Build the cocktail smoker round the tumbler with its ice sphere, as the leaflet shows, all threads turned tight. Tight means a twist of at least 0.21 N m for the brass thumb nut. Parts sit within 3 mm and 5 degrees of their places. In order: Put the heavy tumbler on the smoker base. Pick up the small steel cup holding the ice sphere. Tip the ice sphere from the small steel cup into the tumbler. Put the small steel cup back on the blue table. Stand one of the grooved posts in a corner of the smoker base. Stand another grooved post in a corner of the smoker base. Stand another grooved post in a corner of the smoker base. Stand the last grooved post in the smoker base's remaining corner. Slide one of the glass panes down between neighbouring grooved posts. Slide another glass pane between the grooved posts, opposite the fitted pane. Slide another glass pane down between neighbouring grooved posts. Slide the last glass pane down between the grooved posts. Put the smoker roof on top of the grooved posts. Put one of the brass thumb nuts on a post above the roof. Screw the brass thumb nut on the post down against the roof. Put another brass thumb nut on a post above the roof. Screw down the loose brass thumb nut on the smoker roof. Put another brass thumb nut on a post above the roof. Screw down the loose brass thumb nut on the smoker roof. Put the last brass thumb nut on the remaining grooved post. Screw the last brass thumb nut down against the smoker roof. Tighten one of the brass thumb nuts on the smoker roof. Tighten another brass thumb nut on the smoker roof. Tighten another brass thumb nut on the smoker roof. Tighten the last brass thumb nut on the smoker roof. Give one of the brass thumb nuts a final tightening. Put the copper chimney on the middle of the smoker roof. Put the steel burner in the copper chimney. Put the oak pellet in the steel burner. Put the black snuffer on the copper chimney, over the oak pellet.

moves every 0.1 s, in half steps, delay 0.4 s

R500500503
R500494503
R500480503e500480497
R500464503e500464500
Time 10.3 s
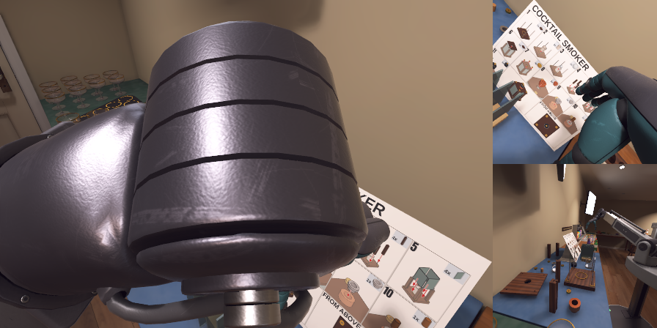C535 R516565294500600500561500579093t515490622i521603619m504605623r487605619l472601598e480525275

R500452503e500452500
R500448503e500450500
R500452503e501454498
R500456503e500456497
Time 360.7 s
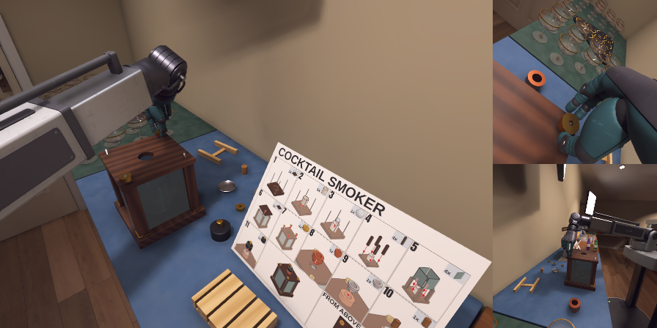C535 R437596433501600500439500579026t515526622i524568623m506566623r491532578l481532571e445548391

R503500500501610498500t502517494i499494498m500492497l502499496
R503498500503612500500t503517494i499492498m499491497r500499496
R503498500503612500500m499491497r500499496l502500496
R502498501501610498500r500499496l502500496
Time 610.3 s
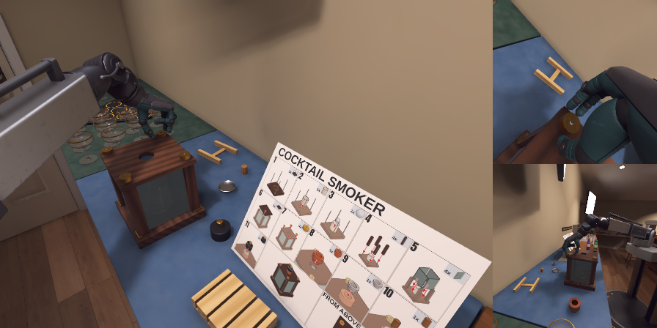C535 R437597432500600500562500578035t514522622i524572623m507573623r491531575l482531566e419548383

Rt500499500i500501500m500501500
R503486500t500497500i500504500m500504500
R501466498
R484462485499496502500
R460472467499488502500
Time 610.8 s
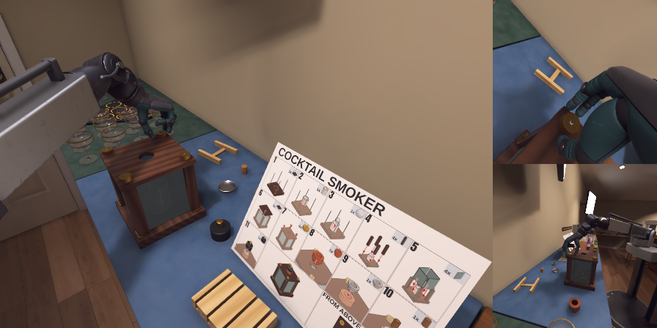C535 R437597432500600500562500578035t515522622i524572623m507572623r491531578l482532570e419548383

R441484452500482500500
R430496444500478500500
R424504442500478500500
R424504442499478502500
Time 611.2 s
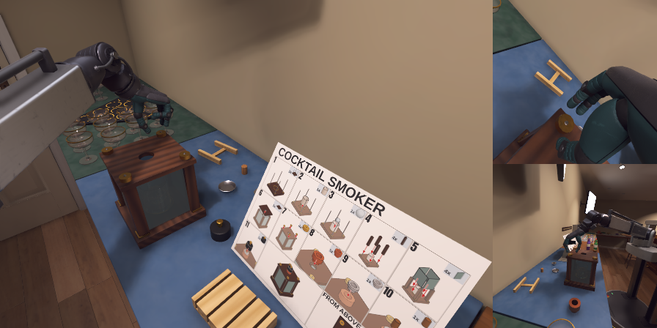C535 R433590429500600500559500581041t515520622i524576623m507576623r491531578l482532570e417542379

R428508446499480502500
R439514451497482500500
R461524468499488502500
R487536488
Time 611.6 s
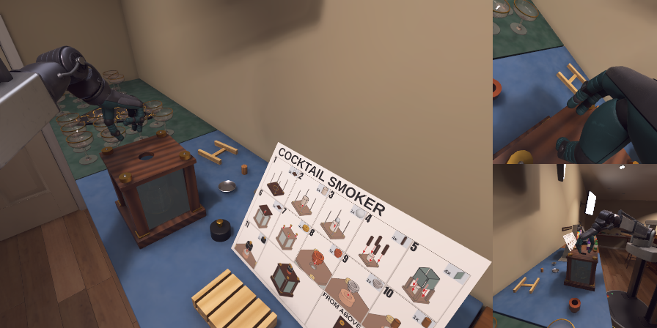C535 R416590416500600500545500589041t515520622i524576623m507576623r491531578l482532570e406543365

R500530500
hold
hold
hold
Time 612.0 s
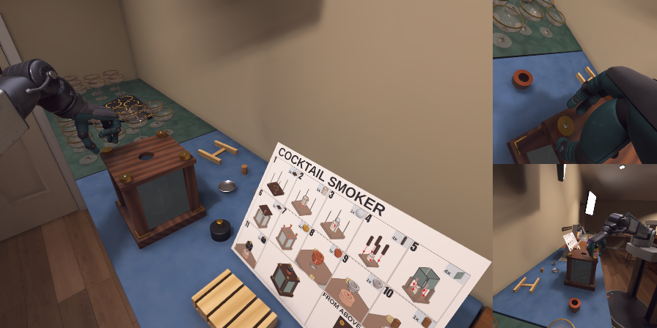C535 R407595409500600500537500593041t515520622i524576623m507576623r491531578l482532570e400547357

R506500502t500503500i500498500m500498500
R510500503t501503500i499499500m500499500
Rt501512498i499494500m499494499r500499497l500500499
Rt500502500i500498500m500498500r500500499l500500501
Rt500505499i500497499m500497499
